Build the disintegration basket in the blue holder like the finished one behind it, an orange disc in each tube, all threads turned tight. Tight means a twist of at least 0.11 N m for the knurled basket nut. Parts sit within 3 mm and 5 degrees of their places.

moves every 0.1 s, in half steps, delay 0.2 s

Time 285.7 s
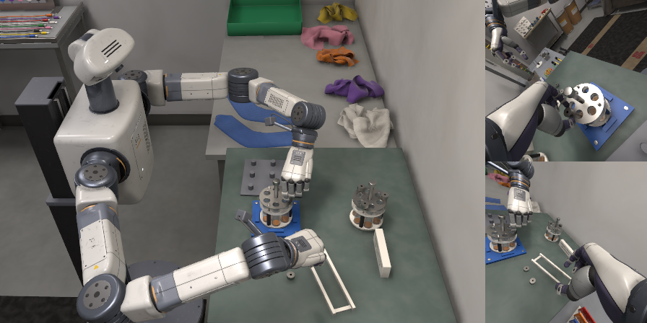C541 R527723429502595531584482551023t515520624i515573625m507544574r490540566l478539559e430707390 L527741499500600500534500594014t515473624i516432625m507456572r490459564l479460557e496707588

Li499501500m500500501
Lt500501500m500500502r500500502l500500501
Ll500500502
L500498500
L500494500l500501501
L500488500
L500486500
L500488500
L500494500
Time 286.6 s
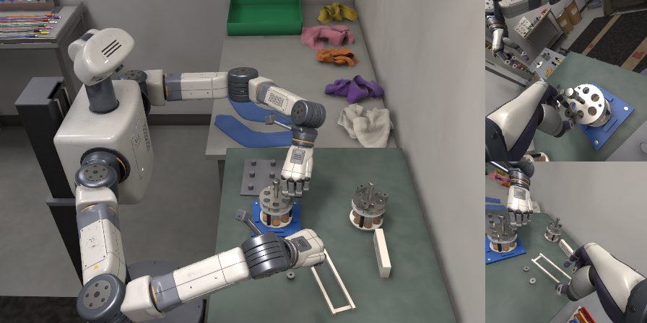C541 R527723429502595531584482551023t515520624i515573625m507544574r490540566l478539559e430707390 L527739499500600500534500594015t514474624i515432625m507456574r490459566l479461559e496707588

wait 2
Li500499500m500501501
Lt500507501i501494501m499499505
Lt500520502i503481503m498493528
Lt501527501i503473501m497469546
Lt501527498i505473498m500441542
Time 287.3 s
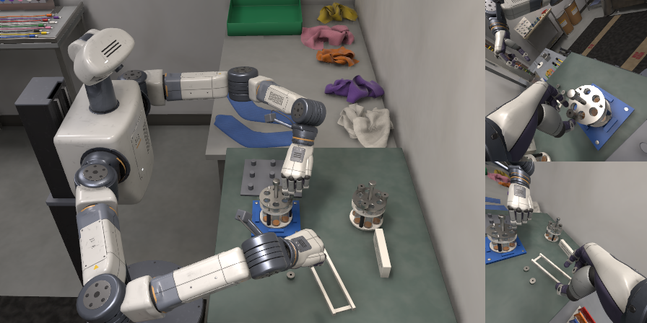C541 R527723429502595531584482551023t515520624i515573625m507544574r490540566l478539559e430707390 L527738499500600500534500594020t514477625i516428626m506456577r490459566l478461559e496706588

Lt501518497i506483497m500445522
Lt500512498i505491498m503467505
Lt500507499i503495499m502489500
hold
hold
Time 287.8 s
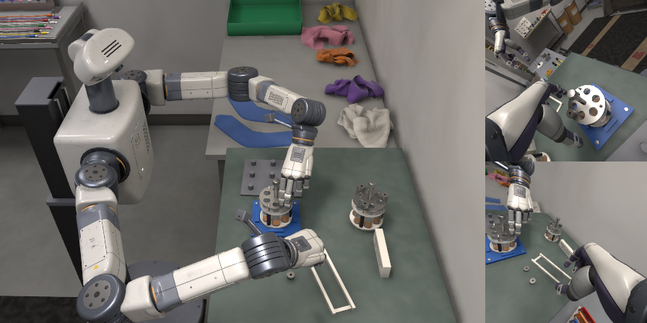C541 R527723429502595531584482551023t515520624i515573625m507544574r490540566l478539559e430707390 L527738499500600500534500594096t515510623i523396625m506395626r490459566l478461559e496706588

L500500500500492500500t500498501i500503501m500502500
L500500500500482500500t500486501i500512500m500512499
L500500500500476500500t500489501i500512500
L500498500500474500500t500487501i500510500m500511500
L500498500500472500500t500494499i500511500m500512500e499486524
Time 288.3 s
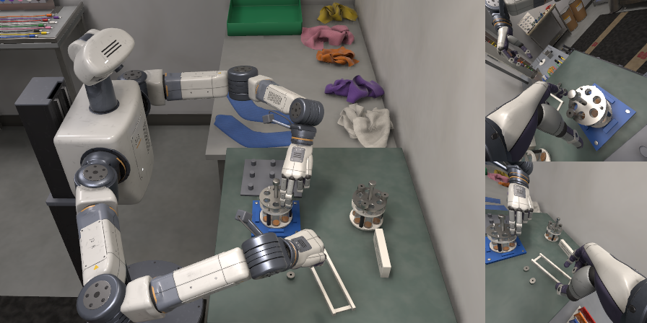C541 R527723429502595531584482551023t515520624i515573625m507544574r490540566l478539559e430707390 L527738499500600500527500596088t515506624i524404626m506401625r490459566l478461559e496706589

L500500500500472500500t500495498i500512500m500512500
L500500500500472500500t500491499i500510499m500512500
L500500500500472500500t500488500i500511500m500512500
L500500500500472500500t500488500i500512500m500512500
L500500500500472500500t500489500i500507500m500510500
